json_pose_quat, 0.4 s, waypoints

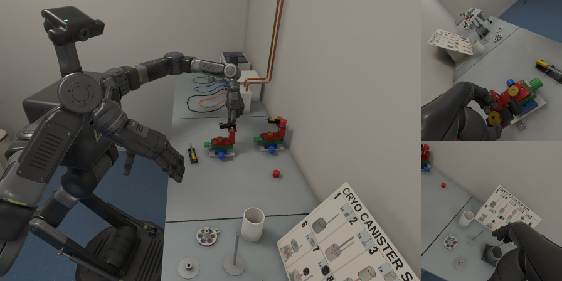R 382 -306 358, 0 0 -100, 98 20 0, 96, tips 15 -12 123, 21 106 124, 4 106 125, -13 107 122, -28 104 102. L 500 331 135, 0 -1 -100, -27 96 -1, 23, tips 15 -29 124, 24 -68 125, 6 -67 124, -10 -41 58, -22 -41 53. Base. Camera 578 -716 746, -13 81 -57, 99 17 2
{"right": {"position": [0.382, -0.306, 0.358], "rotation": [0.001, -0.632, -0.775, 0.000], "gripper": 0.096, "thumb": [0.015, -0.012, 0.123], "index": [0.021, 0.106, 0.124], "middle": [0.004, 0.106, 0.125], "ring": [-0.013, 0.107, 0.122], "little": [-0.028, 0.104, 0.102]}, "left": {"position": [0.500, 0.331, 0.135], "rotation": [0.001, 0.134, -0.991, 0.003], "gripper": 0.023, "thumb": [0.015, -0.029, 0.124], "index": [0.024, -0.068, 0.125], "middle": [0.006, -0.067, 0.124], "ring": [-0.010, -0.041, 0.058], "little": [-0.022, -0.041, 0.053]}, "base": [0.000, 0.000, 0.000]}

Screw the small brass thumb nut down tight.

{"right": {"rotation": [0.001, -0.632, -0.775, -0.001]}, "left": {"position": [0.500, 0.331, 0.137], "rotation": [0.000, 0.433, -0.902, -0.003], "gripper": 0.026, "thumb": [0.015, -0.027, 0.124], "index": [0.024, -0.067, 0.125], "middle": [0.007, -0.067, 0.125], "ring": [-0.010, -0.040, 0.063], "little": [-0.021, -0.039, 0.058]}, "base": [0.000, -0.001, 0.000]}
